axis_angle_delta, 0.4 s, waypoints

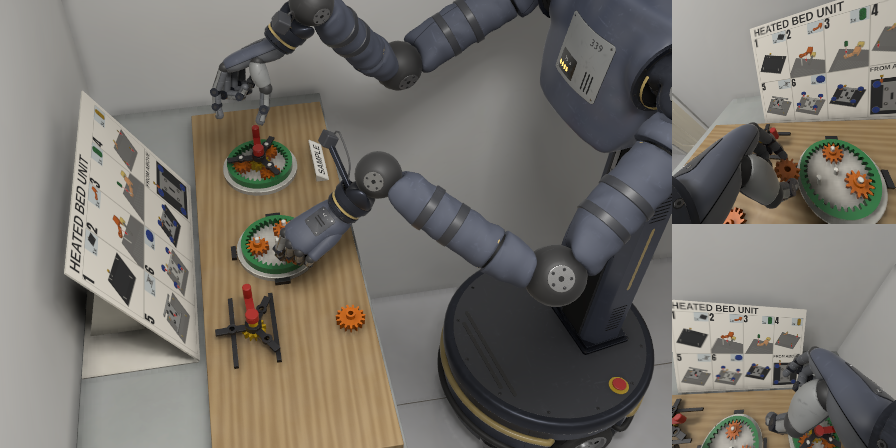R 701 -125 261, 26 39 -89, 83 -55 0, 38, tips 15 10 124, 15 82 126, 6 44 74, -10 40 66, -21 39 59. L 671 63 100, 14 -33 -93, -95 -31 -3, 18, tips 15 -23 124, 15 -69 125, 7 -45 63, -10 -42 56, -22 -42 51. Camera 886 908 1096, -22 -64 -73, -94 34 -1

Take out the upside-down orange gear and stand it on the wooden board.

right position: 0.0 0.0 0.0; gripper: 3.7; thumb: 0.0 0.0 0.0; index: 0.0 0.0 0.0; middle: 0.0 0.0 0.0; ring: 0.0 0.0 0.0; little: 0.0 0.0 0.0
left position: 0.9 8.8 -0.4; rotation: 0.96 0.28 -0.03 25.7; gripper: 0.3; thumb: 0.1 -1.0 -0.2; index: 0.1 1.1 -0.2; middle: 0.0 0.0 0.0; ring: -0.1 0.0 0.1; little: 0.1 0.1 0.1
